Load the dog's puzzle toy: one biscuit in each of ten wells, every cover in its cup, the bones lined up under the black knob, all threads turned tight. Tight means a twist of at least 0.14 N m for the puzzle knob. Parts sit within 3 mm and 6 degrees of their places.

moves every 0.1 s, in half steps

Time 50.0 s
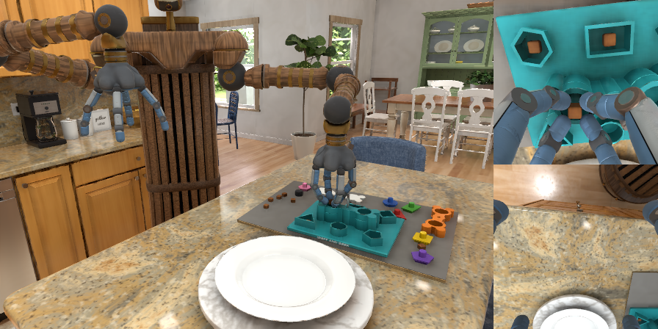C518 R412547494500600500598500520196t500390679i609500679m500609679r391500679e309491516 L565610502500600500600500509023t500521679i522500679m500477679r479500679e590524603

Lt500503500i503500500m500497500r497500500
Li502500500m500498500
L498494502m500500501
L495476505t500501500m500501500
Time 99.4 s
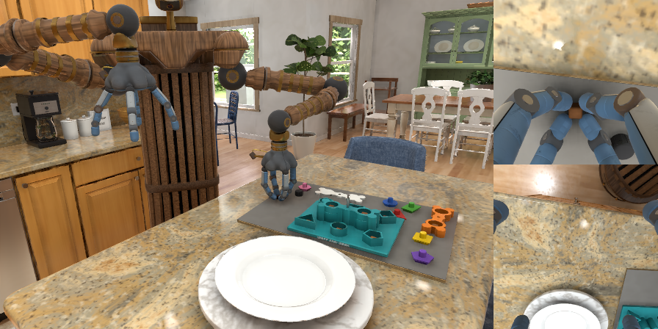C518 R420547493500600500597500525196t500390679i609500679m500609679r391500679e316490510 L528627554500600500469500595019t500519679i519500679m500480679r480500679e593537632

L495492503
L498472501m500513493
L501444496e504466493
L507416489e506444491
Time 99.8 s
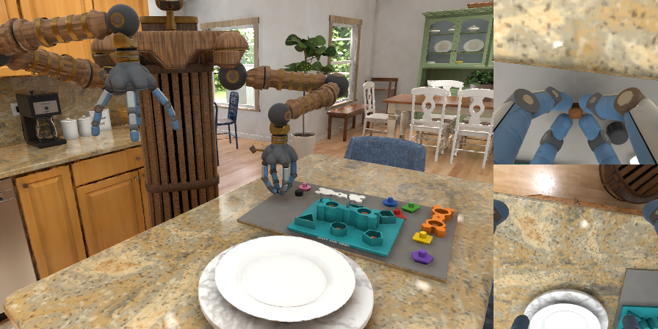C518 R420547493500600500597500525196t500390679i609500679m500609679r391500679e316490510 L528619553500600500469500595019t500519679i519500679m500481679r481500679e594533632

L510400486
L512394484
L512400484500498500500
L510414486
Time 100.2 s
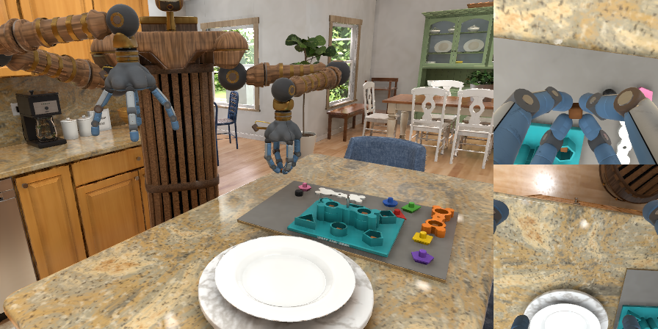C518 R420547493500600500597500525196t500390679i609500679m500609679r391500679e316490510 L531597550500600500468500595019t500519679i519500679m500481679r481500679e595520632

L507436489e498460491
L501468494e497478487
L498490500
hold
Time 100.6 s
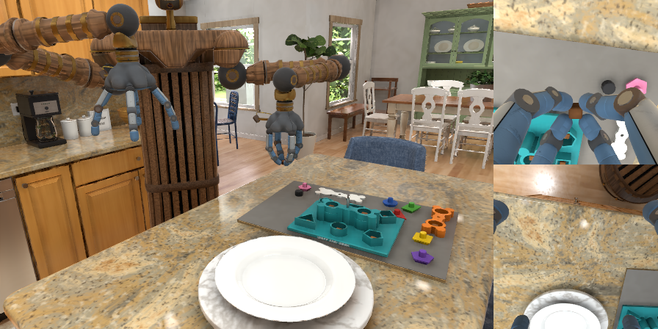C518 R420547493500600500597500525196t500390679i609500679m500609679r391500679e316490510 L532591548500600500468500595019t500519679i519500679m500481679r481500679e594514631

hold
hold
L501500506 B500500498
L506500510500498498500 B500500495
L509498514500496498500 B500500492
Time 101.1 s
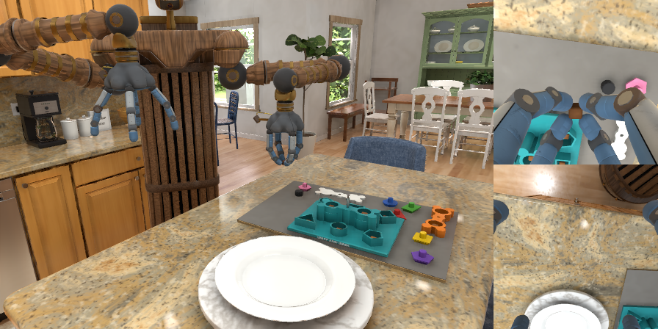C518 R419547493500600500597500525196t500390679i609500679m500609679r391500679e315490510 L532591549500600500468500595019t500519679i519500679m500481679r481500679e594514632

L510498519500496500500 B500500489
L513498523500494500500 B500500487
L516498528500494500500 B500500485
L518498530500492500500 B499500483
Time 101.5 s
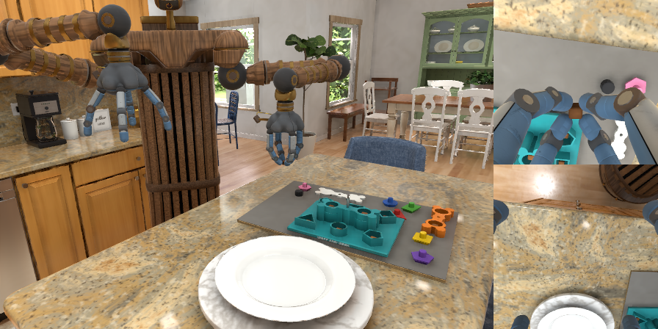C518 R413547493500600500598500521196t500390679i609500679m500609679r391500679e310490514 L532591549500600500468500595019t500519679i519500679m500481679r481500679e594515632

L520498532500492500500 B499500481
L522498536500492500500 B500500479
L524498538500492498500 B500499478
L525500538500490498500 B500499477
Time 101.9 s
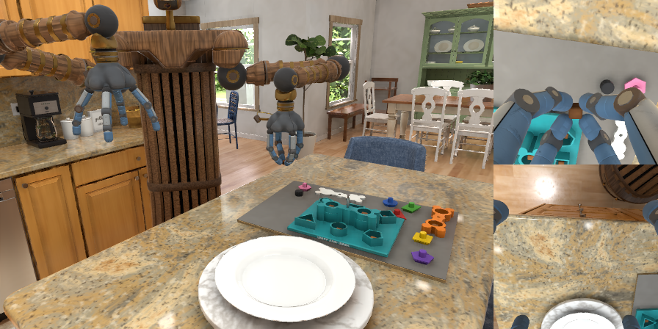C518 R404547494500600500599500515196t500390679i609500679m500609679r391500679e302490522 L533591549500600500468500595019t500519679i519500679m500481679r481500679e594515633

L525500538500490500500e496500550 B500500477
L526498539502492500500e497496550 B500500478
L527498539502492500500 B500500478
L525500536500490500500 B500500479
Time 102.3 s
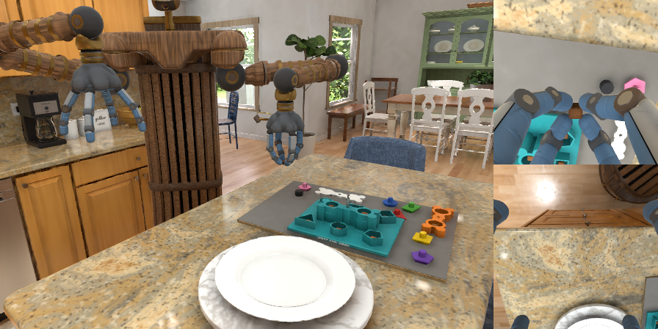C518 R394547496500600500600500508196t500390679i609500679m500609679r391500679e295490530 L532591549500600501468499595019t500519679i519500679m500481679r481500679e592514634

L522498533500492500500 B499500480
L521500533500492498500 B499499481
L517498528500492498500 B500499483
L514498524500494500500 B500500486
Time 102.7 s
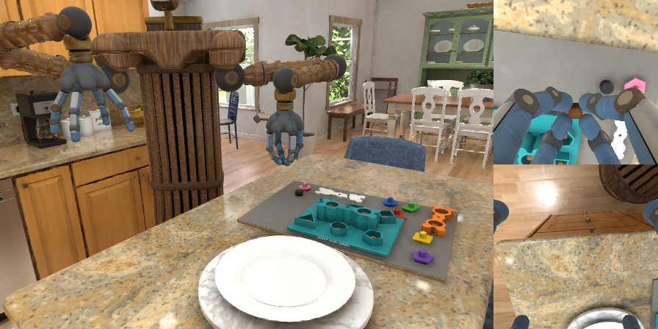C518 R385547498500600500600500502196t500390679i609500679m500609679r391500679e288490538 L532591549500600500468500595019t500519679i519500679m500481679r481500679e591514635

L512500520500496500500 B500500488
L512500518500496500500 B500500490
L508498514 B500500493
L502498508 B500500496
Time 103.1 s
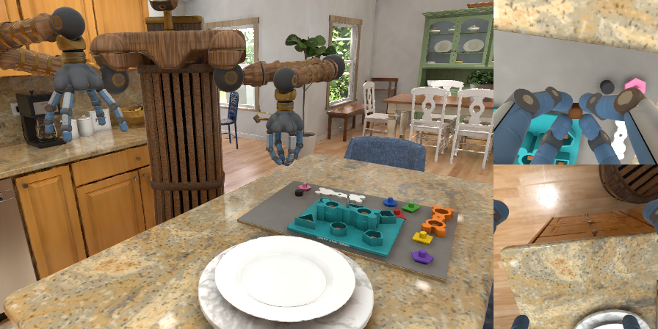C518 R381547498500600500600500499196t500390679i609500679m500609679r391500679e285490542 L532591549500600500468500595019t500519679i519500679m500481679r481500679e590514636

hold
L498500502
hold
hold
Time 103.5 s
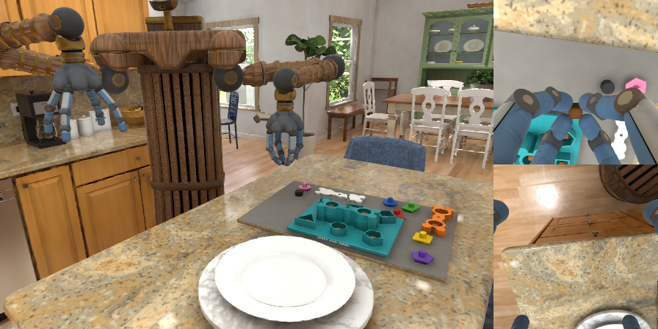C518 R381547498500600500600500499196t500390679i609500679m500609679r391500679e285490542 L532591549500600500468500595019t500519679i519500679m500481679r481500679e590514635

L502478502
L514462498
L548466486500502500500
L581482473500504500500
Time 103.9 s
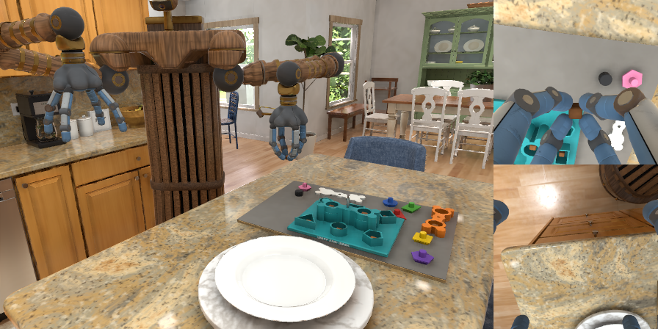C518 R381547499500600500600500499196t500390679i609500679m500609679r391500679e285490542 L537586547500600500469500595019t500519679i519500679m500481679r481500679e590512638

L597496469500504500500e500504510
L601504469500504500500e500504498
L601510469500506498500e502510490
L601514469e503516484
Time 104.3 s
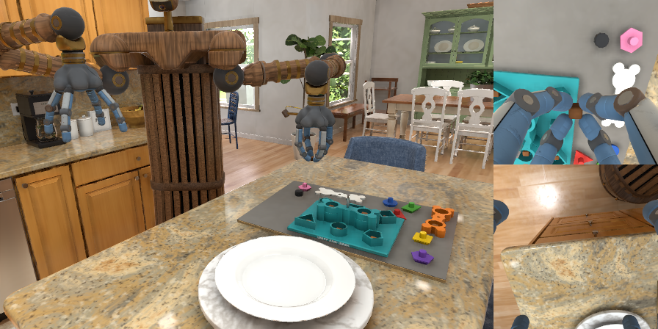C518 R381547499500600500600500499196t500390679i609500679m500609679r391500679e285491542 L559586540499600501472499596019t500519679i519500679m500481679r481500679e589513640

L601514467498504498500e505518480
L601518469498506498500e505516474
L601522469
L601522469498504496500
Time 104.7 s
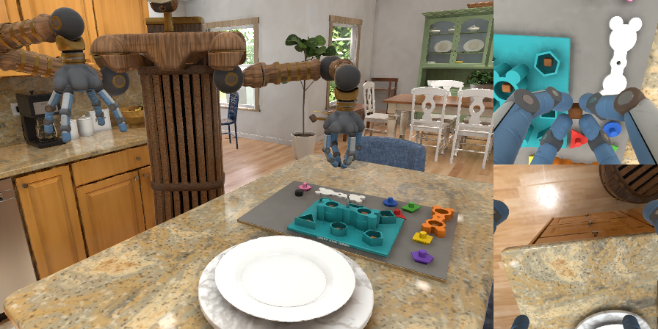C518 R381547499500600500600500499196t500390679i609500679m500609679r391500679e285491542 L582590532499600501476499597019t500519679i519500679m500481679r481500679e590516637

L599520467498506496500e509518456
L597524469e508518448
L597526469500504498500e506520446
L599530469500506498500e506520438
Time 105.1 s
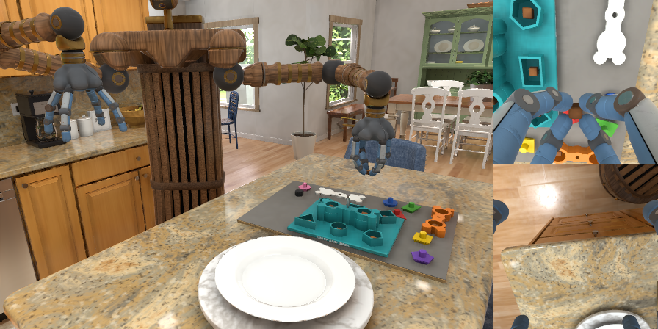C518 R381547499500600500600500499196t500390679i609500679m500609679r391500679e285490542 L604595525499600500479499598019t500519679i519500679m500481679r481500679e591520630

Re514504488 L599526467e504520434
L597526469498504496500e502522432
L597530469498506496500e499526422
L597534469e497526412
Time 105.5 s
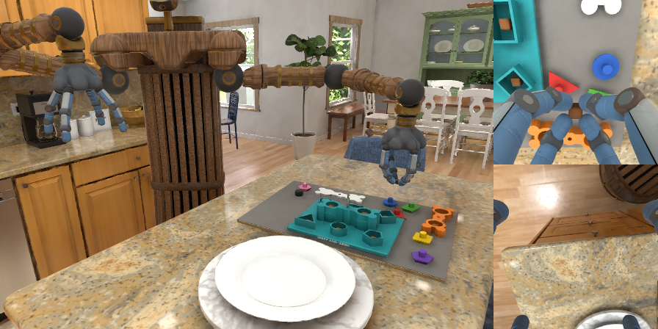C518 R381547498500600500600500499196t500390679i609500679m500609679r391500679e285491542 L624601519498600500482499598019t500519679i519500679m500481679r481500679e591524617

L595536467498504496500e493526404
L591538469500504496500e485532398
L581536473500504496500e480526395
L567538478
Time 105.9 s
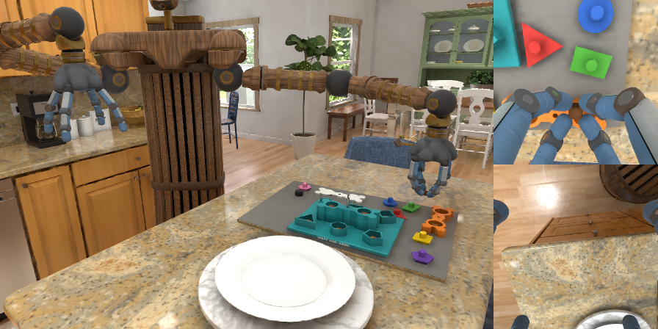C518 R381547498500600500600500499196t500390679i609500679m500609679r391500679e285490542 L647610511498600500486500599019t500519679i519500679m500481679r481500679e589528599

L555536482
L540538487
L524538493500502496500
L506532498
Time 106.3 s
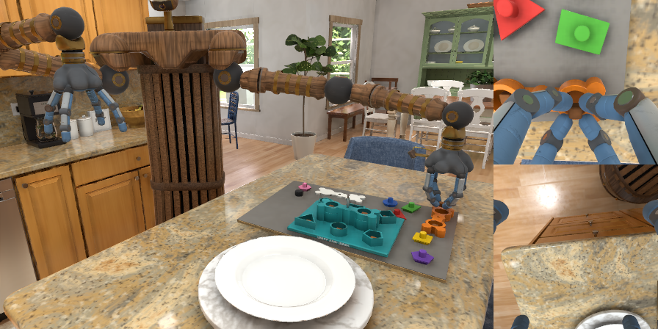C518 R381547498500600500600500499196t500390679i609500679m500609679r391500679e285490542 L657619508498600500487500599019t500519679i519500679m500481679r481500679e585533584

L498518502
L494506504
Li488499494m499512494r512501494
hold
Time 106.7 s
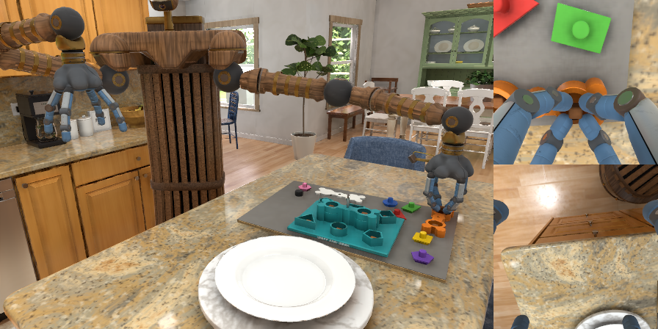C518 R381547499500600500600500499196t500390679i609500679m500609679r391500679e285490542 L657621507500600500487500599019t500519679i519500679m500481679r481500679e584535583

hold
hold
hold
L492496504
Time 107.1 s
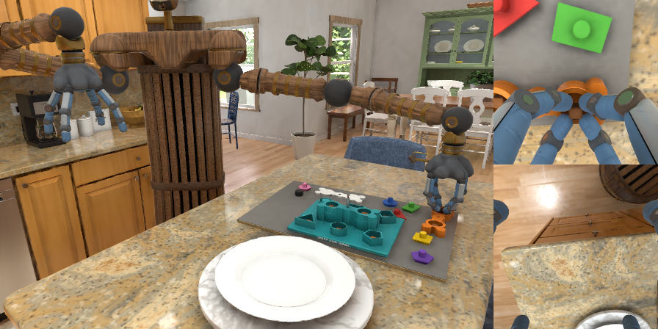C518 R381547498500600500600500499196t500390679i609500679m500609679r391500679e285490542 L657621507500600500487500599019t500519679i519500679m500481679r481500679e584535583

hold
hold
hold
L492498502
Lt500494497i491500496m500509496r509500496
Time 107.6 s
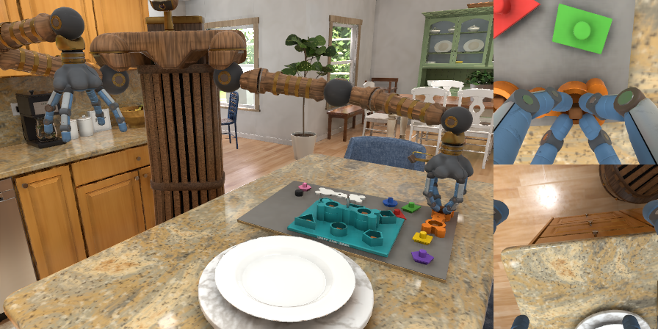C518 R381547498500600500600500499196t500390679i609500679m500609679r391500679e285490542 L657621507500600500487500599019t500519679i519500679m500481679r481500679e584535584

L494496502t500498499i497500499m500503499r503500499
Lt500501500i501500500m500499500r499500500
Lt500501500i501500500
Lt500502499i502500499m500498499r498500499
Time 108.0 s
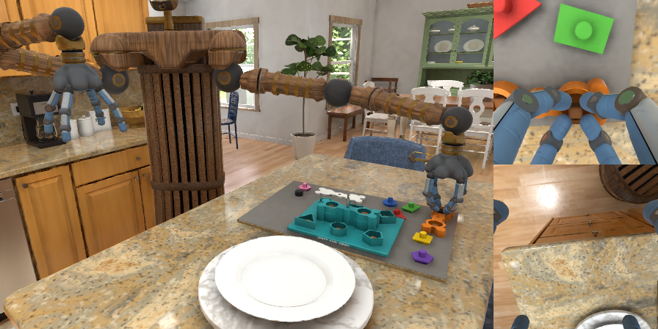C518 R381547498500600500600500499196t500390679i609500679m500609679r391500679e285490542 L657621507500600500487500599022t500521679i521500679m500479680r479500679e584535583

Lt500502499i502500499m500498499r498500499
Lt500502500i502500500m500498500r497500500
Li502500500m500498500r498500500
L494494504
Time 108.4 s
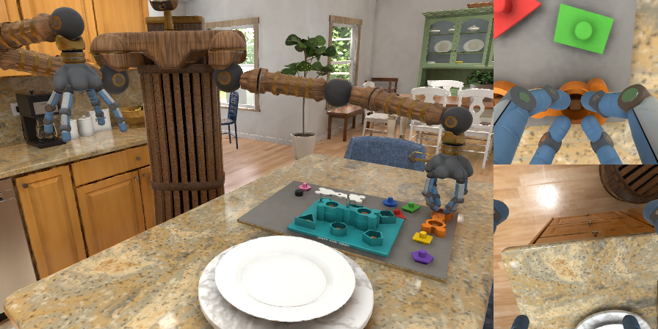C518 R381547498500600500600500499196t500390679i609500679m500609679r391500679e285490542 L657621507500600500487500599026t500523678i522500679m500477679r477500679e584535583

L492476502
L488456494
L469446469498506498500
L448450440498512498500e485478456
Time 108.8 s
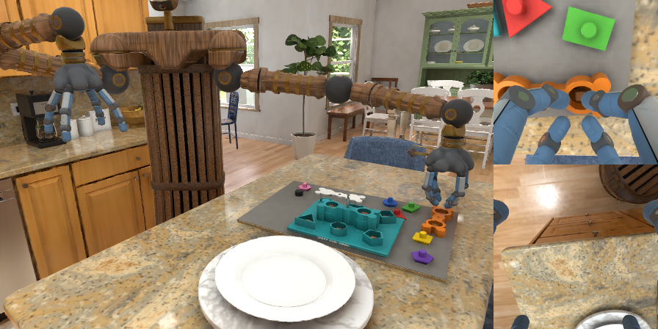C518 R381547499500600500600500499196t500390679i609500679m500609679r391500679e285490542 L654614504500600499489501599027t500523679i523500679m500476679r476500679e585531585

L437462424498516498500e478482443
L433472418498516498500e474492435
L433480418498516498500t500501500e470498429
L431486418496516498500e469504425
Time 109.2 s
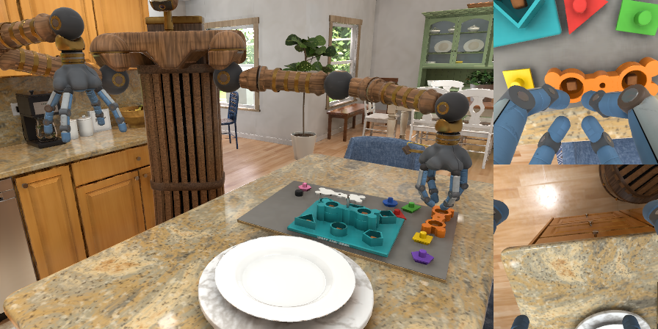C518 R381547498500600500600500499196t500390679i609500679m500609679r391500679e285491542 L641608486502600498501502600027t500523679i523500679m500476679r476500679e583527577

L431490418496516498500e463506423
L431494420498516498500e457506413
L431496418498516498500e451508410
L431498416496516498500e447510410
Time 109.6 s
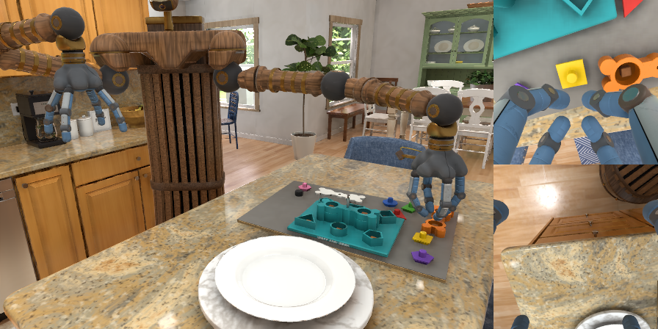C518 R381547499500600500600500499196t500390679i609500679m500609679r391500679e285491542 L626607467503600496513503599028t500524679i523500679m500476679r476500679e577527564

L433502420496516496500e443514410
L438508428498514496500e435514410
L450518448498508498500
L467520467498504498500
